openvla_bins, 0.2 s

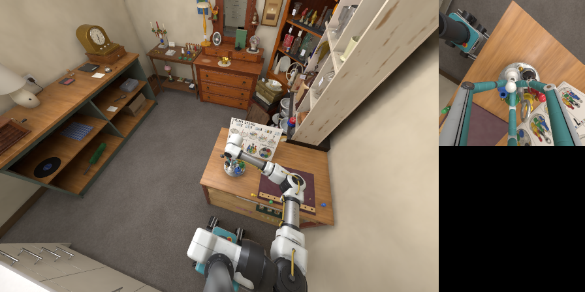R 94 135 1090, 0 55 83, 18 -82 54, 16, tips 0 -18 198, 11 8 199, -9 7 199. Base. Camera 1956, 0 -55 -84

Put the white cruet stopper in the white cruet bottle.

127 130 131 128 129 128 1 128 128 128 128 128 128 127 128 128 128 128 128
